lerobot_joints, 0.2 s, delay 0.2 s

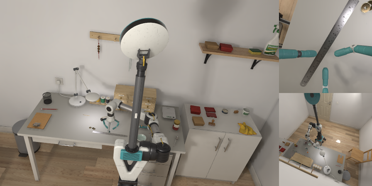R joints 92 -4 -86 62 -99 90 -111, 567 198 24, 0 0 -100, 100 -6 0, 47, tips 0 -30 167, 26 15 167, -26 15 167. Torso joints 221. Base. Camera -927 41 1503, 83 -4 -56, 3 -99 10
{"j1.pos": 92.3, "j2.pos": -4.3, "j3.pos": -86.3, "j4.pos": 61.9, "j5.pos": -98.8, "j6.pos": 90.1, "j7.pos": -110.6, "grip.pos": 27, "thumb_x.pos": 0.0, "thumb_y.pos": -29.7, "thumb_z.pos": 167.4, "index_x.pos": 26.1, "index_y.pos": 15.1, "index_z.pos": 167.3, "middle_x.pos": -26.1, "middle_y.pos": 14.7, "middle_z.pos": 167.2, "t1.pos": 220.6, "forward.pos": 0.0, "left.pos": 0.0, "turn_left.pos": 0.0}

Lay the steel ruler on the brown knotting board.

{"j1.pos": 90.0, "j2.pos": -5.2, "j3.pos": -87.5, "j4.pos": 58.7, "j5.pos": -99.1, "j6.pos": 88.8, "j7.pos": -112.7, "grip.pos": 27, "thumb_x.pos": 0.0, "thumb_y.pos": -29.8, "thumb_z.pos": 167.4, "index_x.pos": 25.6, "index_y.pos": 15.1, "index_z.pos": 167.2, "middle_x.pos": -26.0, "middle_y.pos": 15.1, "middle_z.pos": 167.4, "t1.pos": 220.6, "forward.pos": 0.1, "left.pos": 0.1, "turn_left.pos": 0.0}
